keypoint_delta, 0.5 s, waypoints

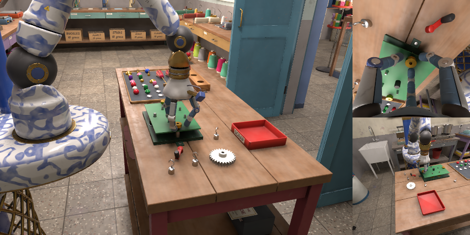R 12 390 767, 0 100 0, -98 0 -19, 38, tips 0 -27 146, 24 14 146, -23 13 146. Base. Camera 1300, 1 44 90, 100 -2 0

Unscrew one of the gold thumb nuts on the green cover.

R499502499492500499510500502t500505500i496498500m504498500 B500500500
